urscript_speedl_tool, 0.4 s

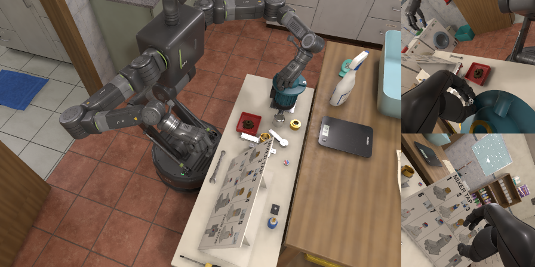R -38 904 543, 25 88 -39, 94 -32 -11, 35, tips 15 22 125, 24 72 126, 6 72 125, -10 40 66, -21 39 60. L 336 1001 949, 1 100 1, 81 -1 59, 10, tips 14 -33 125, 24 -57 126, 6 -59 125, -10 -42 58, -22 -41 53. Base. Camera 1976, -3 82 57, 100 4 0

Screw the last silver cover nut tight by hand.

speedl(in_tool([0.002, 0.000, -0.002, 0.00, 0.00, 0.00]), a=5) # right
rq_move(160) # right
set_thumb([0.000, 0.000, 0.000]) # right
set_index([0.000, 0.000, 0.000]) # right
set_middle([0.000, 0.000, 0.000]) # right
set_ring([0.000, 0.000, 0.000]) # right
set_little([0.000, 0.000, 0.000]) # right
speedl(in_tool([0.002, 0.000, -0.002, 0.01, 0.00, -1.77]), a=5) # left
rq_move(198) # left
set_thumb([0.001, 0.011, 0.000]) # left
set_index([-0.002, -0.020, -0.002]) # left
set_middle([0.000, -0.013, 0.000]) # left
set_ring([0.000, 0.004, 0.012]) # left
set_little([-0.001, 0.000, 0.008]) # left
set_base([0.000, 0.000, 0.000])
